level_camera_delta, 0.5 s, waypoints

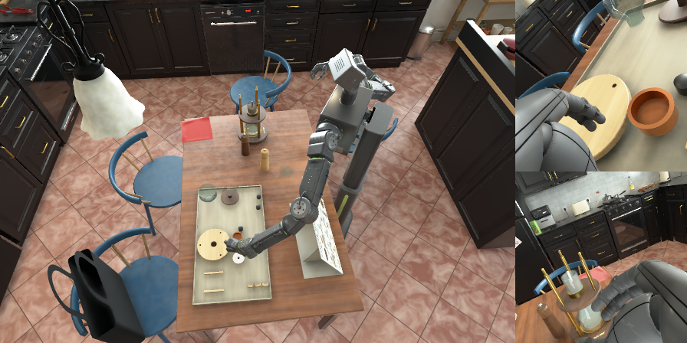R 330 1122 1466, -46 50 -73, -84 0 54, 27, tips 13 20 105, 18 59 106, 3 59 106, -11 60 102, -23 61 92. L -112 1445 575, 2 100 8, 87 2 -48, 71, tips 13 3 105, 20 -81 106, 6 -81 105, -8 -34 55, -18 -33 50. Base. Camera 1516, 0 81 58, 100 0 0

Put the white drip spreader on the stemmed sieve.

R499500501t500500500r500499500l500500500 L510518462491499502500t500500500i500500500m500500500r500501500l500500500 B500500500
